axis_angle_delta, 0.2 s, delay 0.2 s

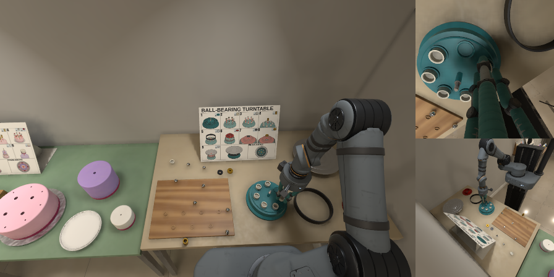R 405 -175 78, 0 0 -100, 0 -100 0, 23. Base. Camera 20 166 880, 68 -2 -73, -3 -100 0

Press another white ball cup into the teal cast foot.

position: 0.0 0.0 -0.8; rotation: 0.26 -0.69 -0.68 0.1; gripper: 1.4
base: 0.0 0.0 0.0
